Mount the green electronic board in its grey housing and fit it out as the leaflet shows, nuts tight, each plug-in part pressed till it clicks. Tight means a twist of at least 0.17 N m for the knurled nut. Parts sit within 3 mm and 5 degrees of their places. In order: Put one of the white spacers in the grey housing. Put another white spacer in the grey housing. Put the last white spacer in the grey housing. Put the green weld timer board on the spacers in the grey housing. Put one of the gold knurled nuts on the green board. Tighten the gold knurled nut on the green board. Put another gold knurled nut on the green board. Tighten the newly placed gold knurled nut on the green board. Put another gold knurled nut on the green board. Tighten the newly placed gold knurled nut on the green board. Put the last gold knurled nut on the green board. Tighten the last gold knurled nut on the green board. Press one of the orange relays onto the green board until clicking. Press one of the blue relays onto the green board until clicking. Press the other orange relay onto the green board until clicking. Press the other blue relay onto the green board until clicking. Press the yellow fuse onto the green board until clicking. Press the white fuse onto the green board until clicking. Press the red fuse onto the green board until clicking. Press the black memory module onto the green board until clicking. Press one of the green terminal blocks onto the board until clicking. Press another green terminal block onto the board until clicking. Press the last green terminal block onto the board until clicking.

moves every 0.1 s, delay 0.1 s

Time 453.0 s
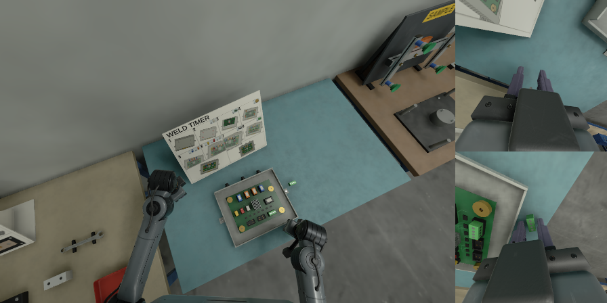C568 R567712244500600500584500445027e552635158 L450697283500600500565500424032e432649194

hold
R500500500500500500485
hold
hold
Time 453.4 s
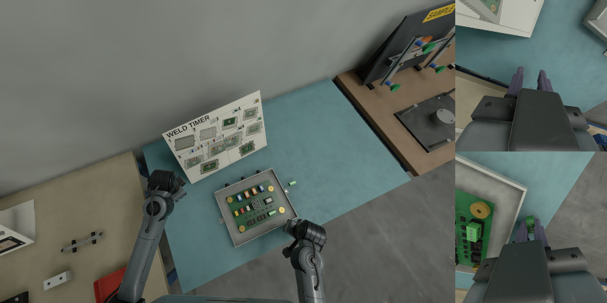C568 R567713244500600500584500445014e552635158 L450697283500600500565500424032e432649194

hold
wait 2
R498491501
R495480502500502500500
R488474506500508500500
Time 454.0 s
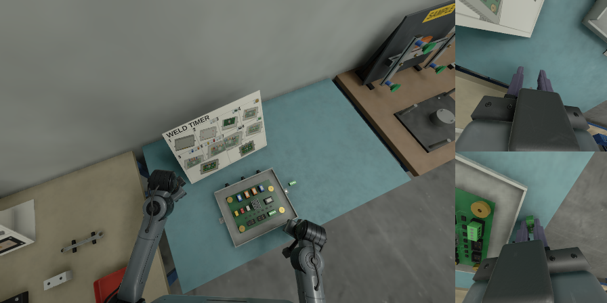C568 R566711244500600500584500445014e553635157 L450697283500600500565500424032e432649194

R478473511500513500500
R472481513500516500500
R470490513499517501500
R467496514500518501500
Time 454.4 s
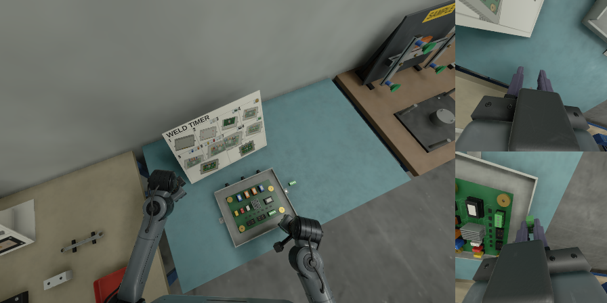C568 R558701248501600501573500431014e576636161 L450697283500600500565500424032e432649194

R467500514500518501500
R470503513500517500500
R470505513500517500500
R477508510500513501500
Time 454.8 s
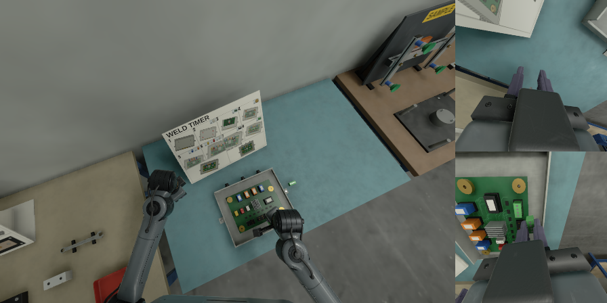C568 R544701253501600500552500414014e586642176 L450697283500600500565500424032e432649194

R484510507500508501500
R492507502500505500500
hold
hold
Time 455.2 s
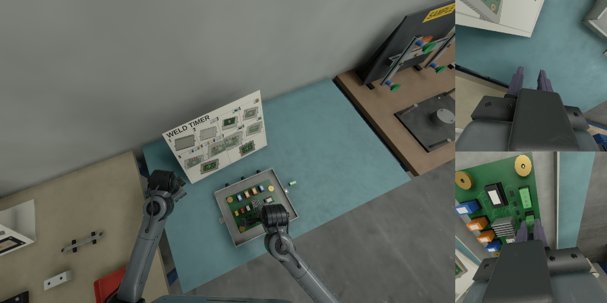C568 R537704257500600500539500408014e584645183 L450697283500600500565500424032e432649194

hold
R500503500500499500500
R500505500
R500507500
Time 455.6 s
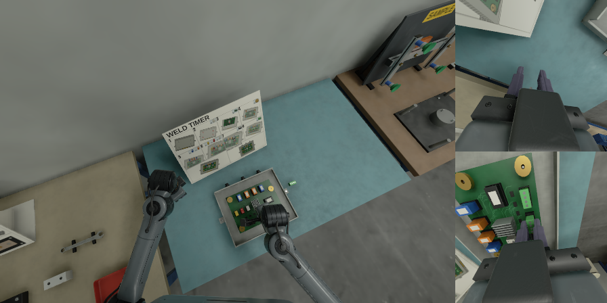C568 R537705257500600500539500408014e583645182 L450697283500600500565500424032e432649194

R500508500
R500509500
R500510500
hold
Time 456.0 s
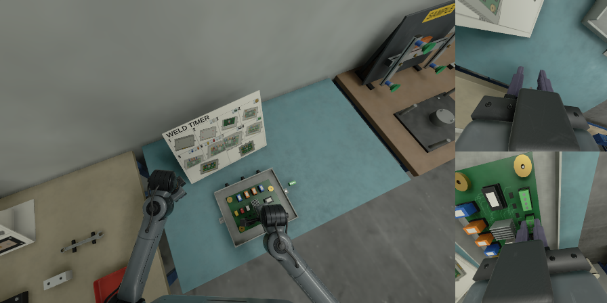C568 R537707257500600500539500408014e581645181 L450697283500600500565500424032e432649194

hold
R500503500
R500500500
R500499500
hold
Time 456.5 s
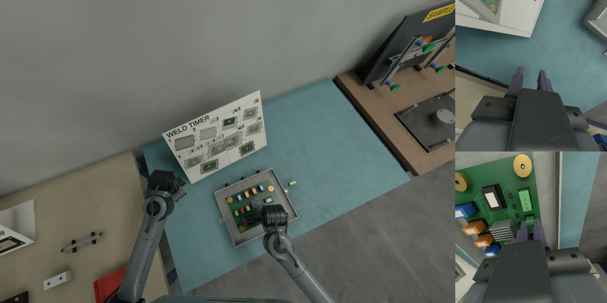C568 R537707257500600500539500408014e582645182 L450697283500600500565500424032e432649194

hold
R500499500500500500515
R500499500500500500509
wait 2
R500500500
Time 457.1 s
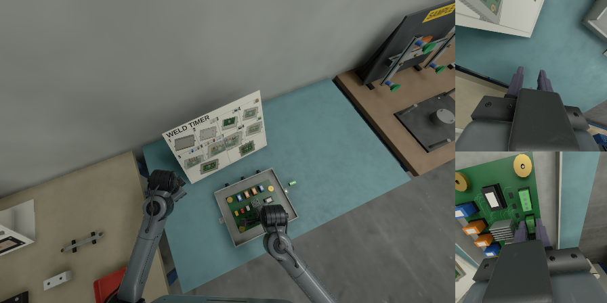C568 R537707257500600500539500408028e582645181 L450697283500600500565500424032e432649194

hold
hold
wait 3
R502491502500500500512
R507483507
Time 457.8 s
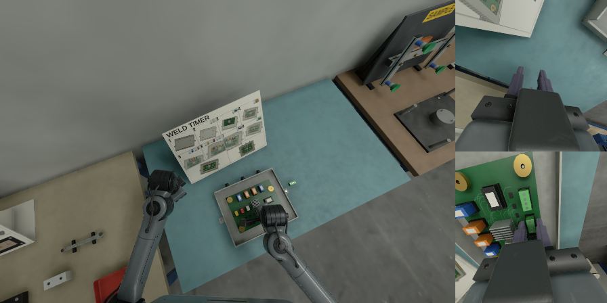C568 R537707257500600500539500408023e582645182 L450697283500600500565500424032e432649194

R519484518
R529489528500501500500
R533494533500502501500
R536498535500502500500
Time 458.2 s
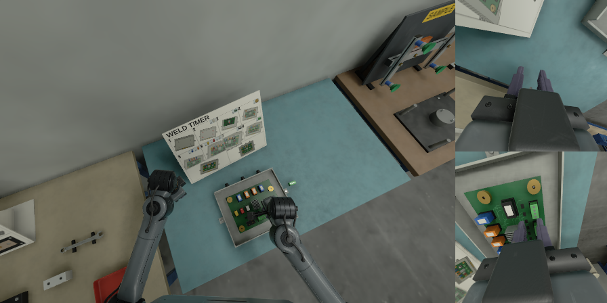C568 R545700264500600500538500408031e581646184 L450697283500600500565500424032e432649194

R537500535
R537501536500501499500
R535502534500502500500
R533503532
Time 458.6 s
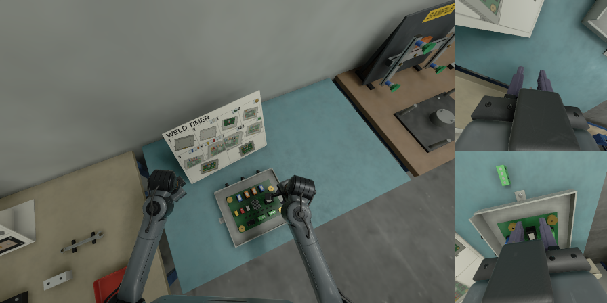C568 R561700280500600500536500407035e571649192 L450697283500600500565500424032e432649194

R530506529500501499500
R526510525500501499500
R518513518
R510514510
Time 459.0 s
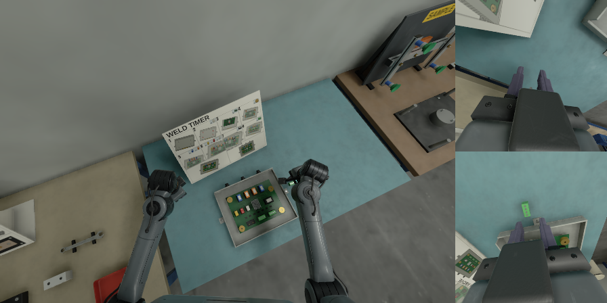C568 R573702291500600499535500406035e567651205 L450697283500600500565500424032e432649194

R504509504
hold
hold
hold
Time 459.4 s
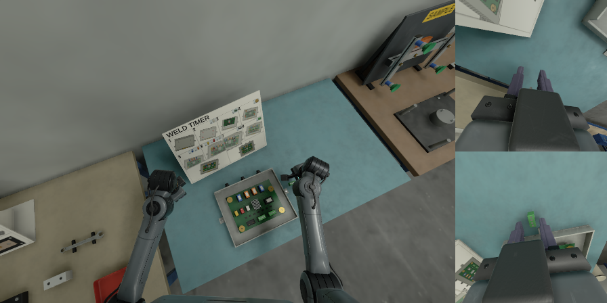C568 R577707295500600500534500406035e565651208 L450697283500600500565500424032e432649194

R500506499
R501512499500500500487
R500515499
R499513500
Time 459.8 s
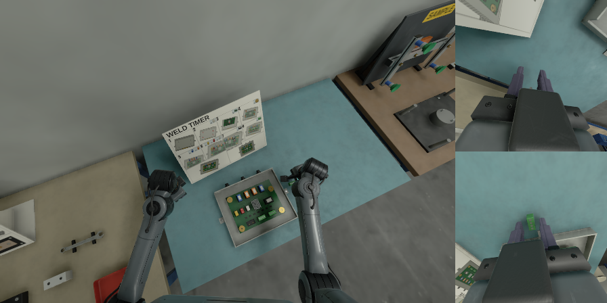C568 R577710295500600500534500406035e564651208 L450697283500600500565500424032e432649194

R500507500
hold
R500500500
R500500500500500500485
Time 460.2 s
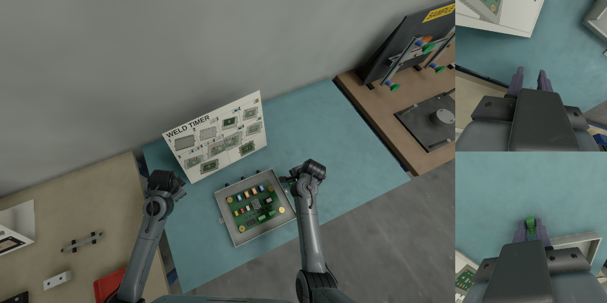C568 R577713295500600500534500406022e562651208 L450697283500600500565500424032e432649194

hold
hold
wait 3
R498491499
R495481496
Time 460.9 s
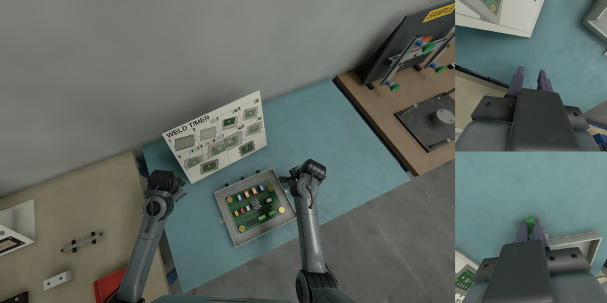C568 R577713295500600500534500406014e562651208 L450697283500600500565500424032e432649194

R487474488
R476472480
R468479472500499500500
R464488469
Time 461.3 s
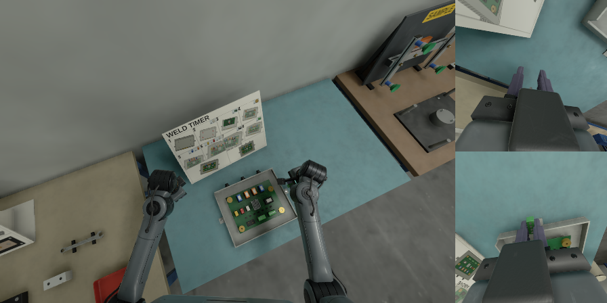C568 R571702290500600500534500406014e568651202 L450697283500600500565500424032e432649194

R461495467
R460498468500499501500
R461500468500498501500
R461500467
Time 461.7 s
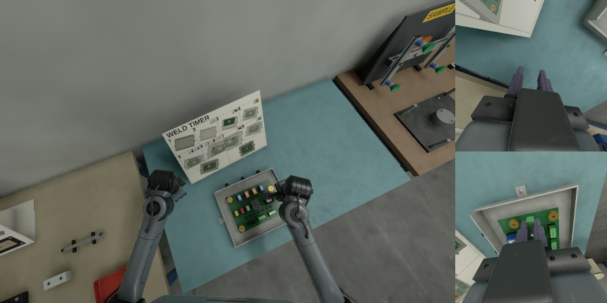C568 R554699276500600500536500407014e575648190 L450697283500600500565500424032e432649194

R461500467499499500500
R461500468500498500500
R462500470
R466501472
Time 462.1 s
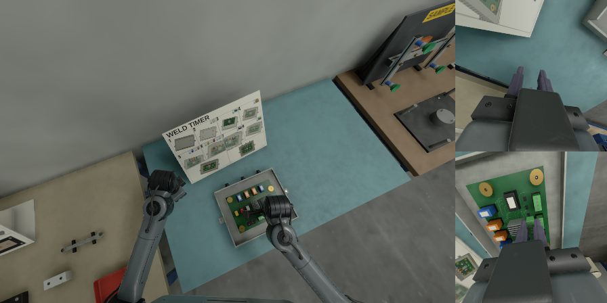C568 R537699261501600500538500407014e585646188 L450697283500600500565500424032e432649194

R477504481499499501500
R488508491
R494511497
R498511499
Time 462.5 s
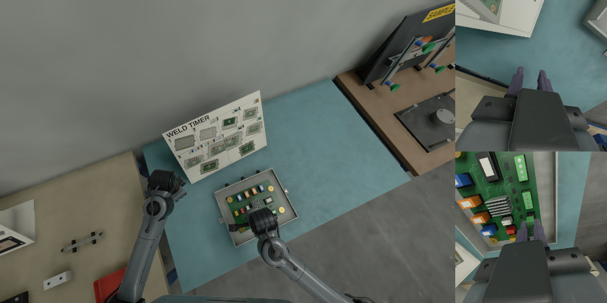C568 R526701253500600500539500408014e588645190 L450697283500600500565500424032e432649194

R501507500
hold
hold
hold
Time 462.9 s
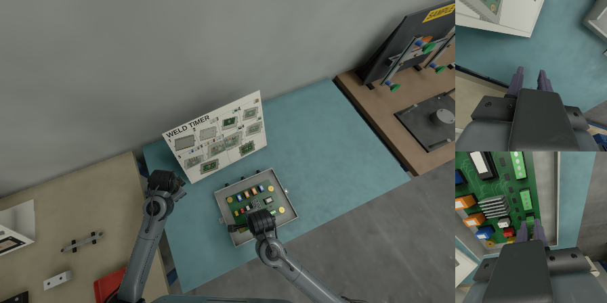C568 R526704252500600500539500408014e586645188 L450697283500600500565500424032e432649194

R499503500
R499505500
R500507500
R500508501501500500500
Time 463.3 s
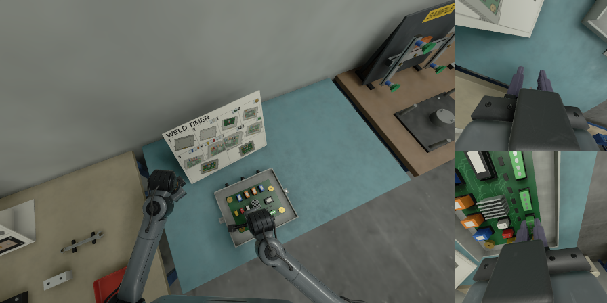C568 R526705252500600499539499408014e586645188 L450697283500600500565500424032e432649194

R500509501
R500509501
R500507501
hold
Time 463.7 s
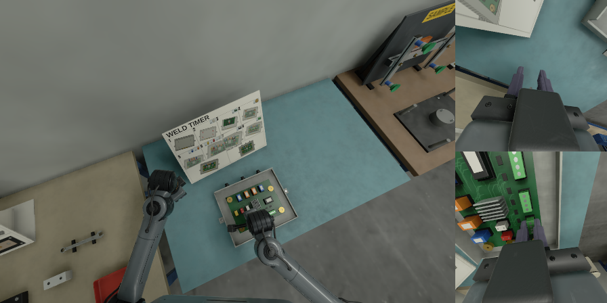C568 R526707252500600500539500408014e584646187 L450697283500600500565500424032e432649194

hold
R500503501
R500500501
R500499501
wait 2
R500499501500500500514
R500499501500500500509
hold
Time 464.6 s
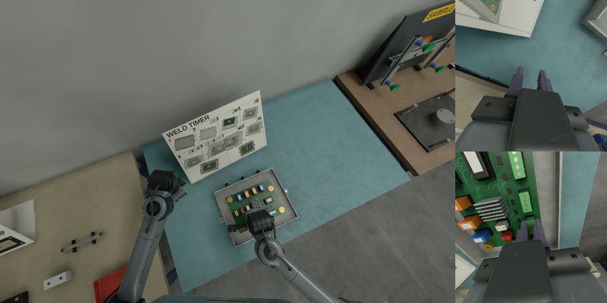C568 R526707252500600500539500408014e585645187 L450697283500600500565500424032e432649194

hold
hold
hold
hold
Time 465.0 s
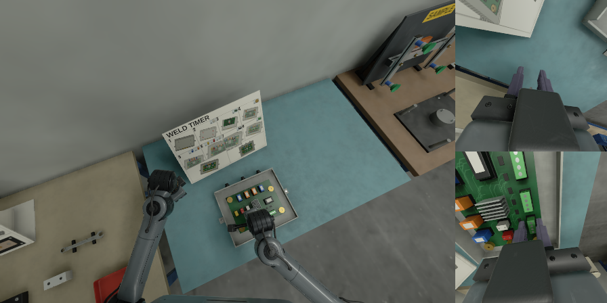C568 R526707252500600500539500408023e585646187 L450697283500600500565500424032e432649194

hold
R503491501500499500540
R509482503500498500540
R524479509500495500540
R538481514500492500540
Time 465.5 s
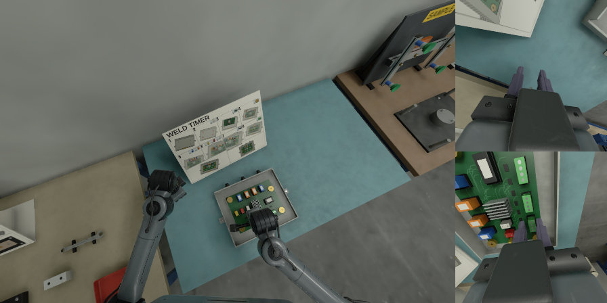C568 R529702253500600500541500409023e587645188 L450697283500600500565500424032e432649194

R545487517500490500540
R547494518500489500530
R549498518500489500500
R550500519500489499500
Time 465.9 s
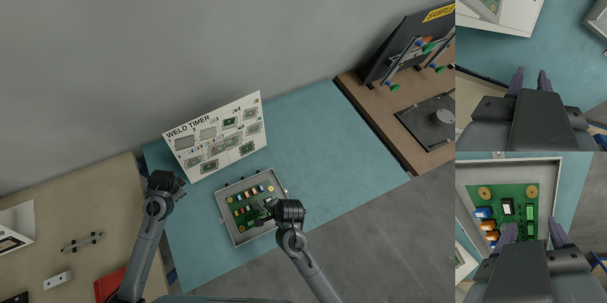C568 R549697261499600500555500416070e583644180 L450697283500600500565500424032e432649194

R550501519500489499500
R550501519500489499500
R550501518500489499500
R550500519500489499500
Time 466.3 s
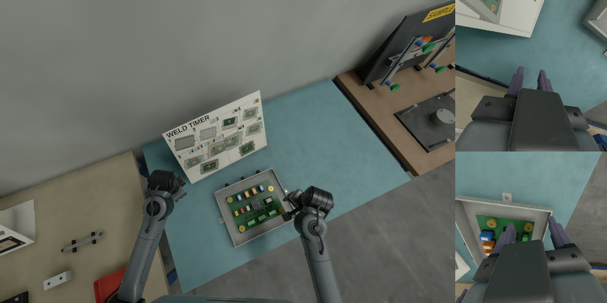C568 R571697269500600500568500427070e571646180 L450697283500600500565500424032e432649194

R550500519500490499500
R550500519500490500500
R549501519500489500500
R546501518501490499500
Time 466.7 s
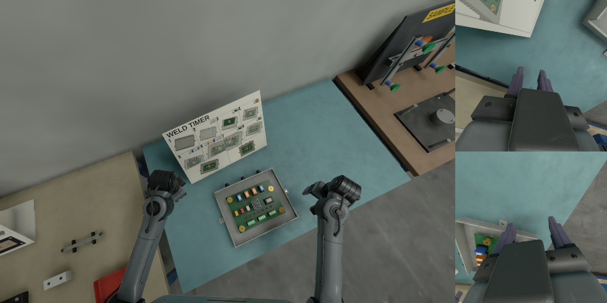C568 R594697277499600499579500438070e565650191 L450697283500600500565500424032e432649194

R536500514501492499500
R524500509500494499500
R512500505
hold
